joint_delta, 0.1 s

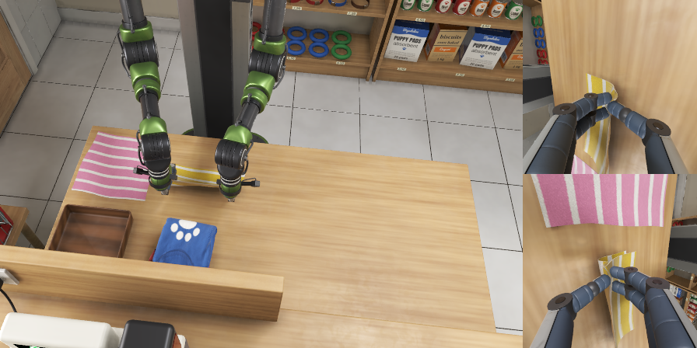R joints -19 10 80 -4 -79 -160, 462 -72 59, -47 1 -88, -88 1 47, 0, tips 0 -7 142, 12 8 144, -12 8 145. L joints -11 8 83 -2 -79 -169, 463 138 59, -46 0 -89, 89 -1 -46, 0, tips 0 6 142, 12 -6 145, -12 -7 144. Torso joints 727. Base. Camera 1273 261 1356, -56 -3 -83, -10 99 4

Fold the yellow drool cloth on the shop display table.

R483447618466504516500t500514493i500489495m500488495 L491448614483508508500t500487493i500510496m500511495 B500500500
